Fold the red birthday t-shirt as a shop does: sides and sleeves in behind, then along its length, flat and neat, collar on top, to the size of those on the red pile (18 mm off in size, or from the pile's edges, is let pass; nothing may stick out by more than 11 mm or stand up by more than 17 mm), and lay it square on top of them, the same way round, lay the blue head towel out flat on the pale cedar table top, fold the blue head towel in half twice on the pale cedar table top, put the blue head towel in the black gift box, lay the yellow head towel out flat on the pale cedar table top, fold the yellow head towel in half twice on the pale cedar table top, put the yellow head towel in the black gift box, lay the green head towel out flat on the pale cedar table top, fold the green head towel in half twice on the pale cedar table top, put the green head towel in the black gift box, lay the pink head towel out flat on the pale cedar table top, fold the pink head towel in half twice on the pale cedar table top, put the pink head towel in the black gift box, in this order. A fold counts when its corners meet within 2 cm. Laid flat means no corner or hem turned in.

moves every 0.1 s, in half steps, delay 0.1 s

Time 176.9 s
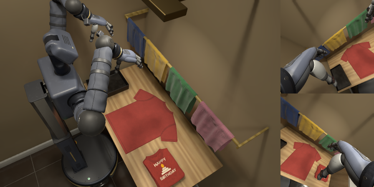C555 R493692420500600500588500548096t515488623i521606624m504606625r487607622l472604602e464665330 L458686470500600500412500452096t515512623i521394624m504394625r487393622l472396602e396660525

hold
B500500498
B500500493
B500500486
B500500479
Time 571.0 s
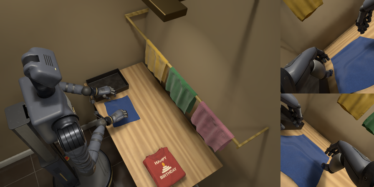C555 R484849444535588531567453558034t515522624i521571625m504572625r488572622l473574609e439805334 L463849489545589513415546475034t515478624i521429625m504428625r487429622l472427609e344789475

hold
hold
hold
hold
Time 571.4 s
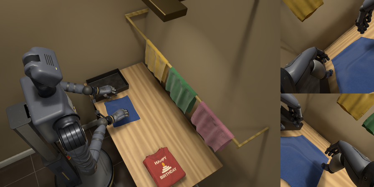C555 R482847444536588531567452557034t515522624i521571625m504572625r488572622l473574609e440805335 L461848488545588513415547475034t515478624i521429625m504428625r487429622l472427609e344789476

hold
hold
hold
hold
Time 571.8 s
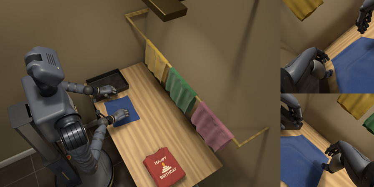C555 R483848444535588531567453558034t515522624i521571625m504572625r488572622l473574609e440805335 L462848488545588513415547475034t515478624i521429625m504428625r487429622l472427609e345789476

R501498503
R508492511505496498500
R514484522510492493500
R517474530515488492500
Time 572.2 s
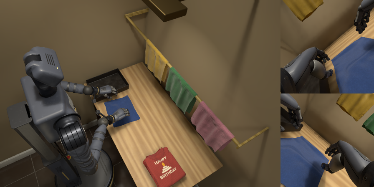C555 R485846446536586535564449558034t515522624i521571625m504572625r488572622l473574609e441805335 L462848489545588513415547475034t515478624i521429625m504428625r487429622l472427609e344789476

R519464540518482489500
R522456548522478486500e525498512
R519452555524472487500e527498517
R512452559522464486500e534496516
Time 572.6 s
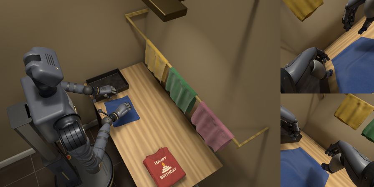C555 R488837457536576554550435558034t515522624i521571625m504572625r488572622l473574609e447804338 L462848488545588513415547475034t515478624i521429625m504428625r487429622l472427609e344789476

R507452556519458487500e543492518
R501458551514454489500e547490517
R495468544507450490500e549488518
R491482533497448492500e550486521
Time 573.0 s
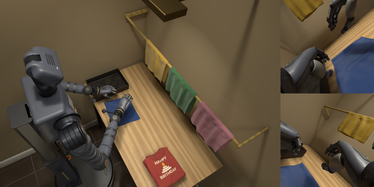C555 R488828468525567570526426562034t515522624i521571625m504572625r488572622l473574609e454803341 L462848488545588513415547475034t515478624i521429625m504428625r487429622l472427609e344789476

R493496521486448496500e550484521
R497510507478450499500e552480520
R504522491470456499500e552478520
R515530478461462499500e551476519
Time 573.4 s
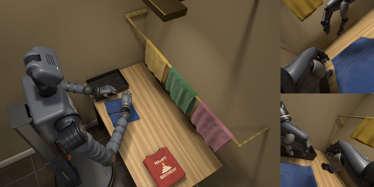C555 R486830471499577564495436577034t515522624i521571625m504572625r488572622l473574609e468798347 L462848488545588513415547475034t515478624i521429625m504428625r487429622l472427609e344789476

R525536465455468501500e548476520
R536536455451476501500e544476518
R544532448448484502500e541474517
R548524445451492501500e539474516
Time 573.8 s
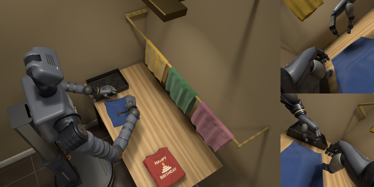C555 R492837462490592537481462591034t515522624i521571625m504572625r488572622l473574609e475795350 L462848488545588513415547475034t515478624i521429625m504428625r487429622l472427609e344789476

R548518445453496500500e533476513
R545512446456500499500e528480511
R540506452463504498500e524482509
R534502461471504500500e519486507
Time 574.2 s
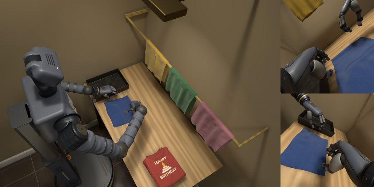C555 R503841448489599502480496598034t515522624i521571625m504572625r488572622l473574609e483789353 L462848488545588513415547475034t515478624i521429625m504428625r487429622l472427609e344789476

R524502472478504499500e513490506
R517500483487502499500e508494506
hold
hold
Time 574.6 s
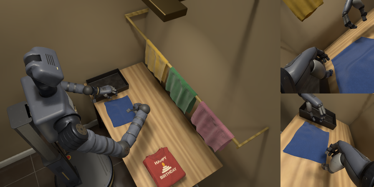C555 R507842444489599491482507598034t515522624i521571625m504572625r488572622l473574609e485787354 L462848488545588513415547475034t515478624i521429625m504428625r487429622l472427609e344789476

hold
L500500487499500502500
L503500470498500504500
R497500501 L505498452497500507500
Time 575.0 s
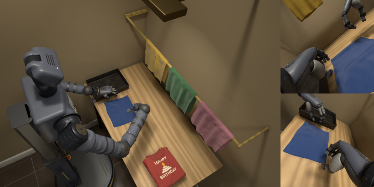C555 R507842444489599491482507598034t515522624i521571625m504572625r488572622l473574609e485787354 L462848487544589513415546475034t515478624i521429625m504428625r487429622l472427609e344789476

Rt500501500m500499500r500499500l500499500 L505498438495502511500t500499500
R496502503 L504498425494502513500m500501500
R496504503 L504500416491500514500
R496506503 L505500414491500514500
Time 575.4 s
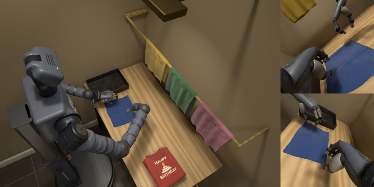C555 R506842444489599491482507598033t515523624i521571625m504571625r488571622l472573609e485787354 L463848472537592509411538474033t515477624i521429625m504429625r487429622l472427609e346790476

R496506503i500499500 L507500419491502514500e527516490
R496506503 L506500426491502515500i500501500
R496508503 L505500432492502516500
R498510504 L504502435493502515500
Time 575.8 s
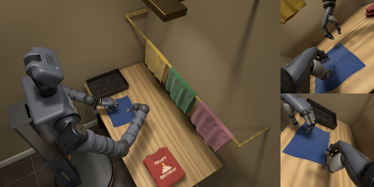C555 R505844445489599491482507598032t515523624i521570625m504571625r488571622l472573609e484788355 L464848454526597502407525473032t515477624i521429625m504429625r487429622l472427609e353795472

R497512501m500499500l500499500 L506502441491502514500r500501500l501501500
R497512501 L505502447491502515500
R497514501498500499500t500501500m501500500r500499500 L505502452492502516500
R499514502m500499500 L504504458493500515500t501495500i500502500m500501500
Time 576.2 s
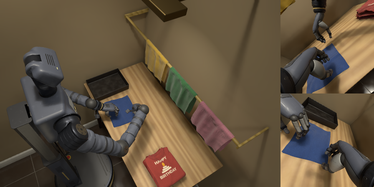C555 R505846445489599491482507598032t515523624i521570625m504570625r488571622l472572609e483788356 L464849442515599496405513473032t515477624i521430625m504429625r487429622l473427609e359799468

R499514502m500499500 L503506464491500514500t501500500i499500500m500499500
R499516502m499500500 L505506471491502514500t500501500i500501500m500501500
R499518502t500502500i500499500 L504506478492502516500t500501500
R499518502t500501500 L503506484492502516500
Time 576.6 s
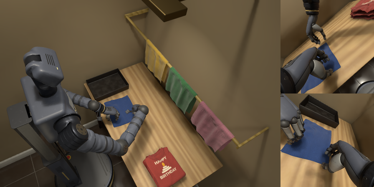C555 R505849445490599490482507598031t515524624i521570625m504570625r488570622l472572609e483788357 L465850435506599491404503473031t515476624i521431625m504430625r487430622l473427609e363800466

R498520499 L502508490491500514500e525502507
R498528499m501499500 L502518496494500508500
R500534500 L500530500497500505500
R500536500 L500540500
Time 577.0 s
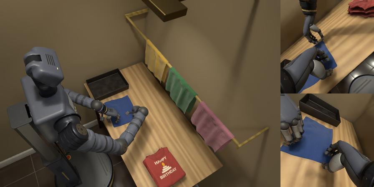C555 R505855446489599491482507598029t515525624i521569625m504570625r488570622l472572609e482789358 L465853433497599486404494473030t515476624i521431625m504431625r487430622l473427609e368801466

R500536500 L500544500
R500532500 L498538499
R500522500 L498526499
R500510500 L500512500
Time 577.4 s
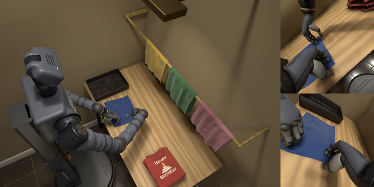C555 R505862446490599490482507598029t515525624i521569625m504569625r488570622l472572609e480789362 L465862433496599486404493473030t515476624i521431625m504431625r487430622l473427609e369802464

L500504500
hold
hold
R500502500
L500502500
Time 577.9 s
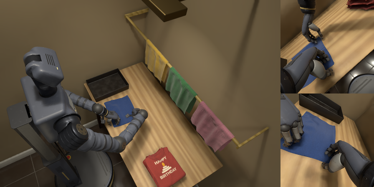C555 R505863445490599491482507598029t515525624i521569625m504569625r488570622l472572609e480790362 L465863433496599486404493473030t515476624i521431625m504431625r487430622l473427609e369802464

R500502500
L500502500
R500502500 L501502498
L500504500
